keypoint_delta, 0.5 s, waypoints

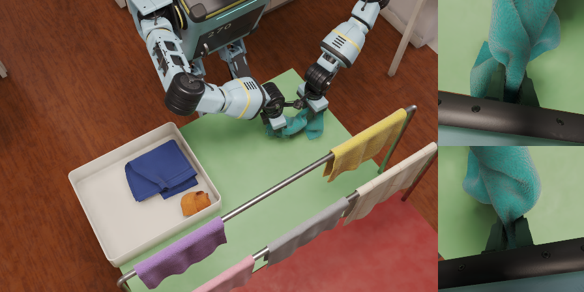R 137 1510 911, 15 99 5, 31 0 -95, 13. L 248 1506 959, -7 100 -5, -51 1 86, 17. Base. Camera 2372, -4 87 49, 100 4 0

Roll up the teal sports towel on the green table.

R491443502482501495487501507 L489449517503500499498501507 B500500500
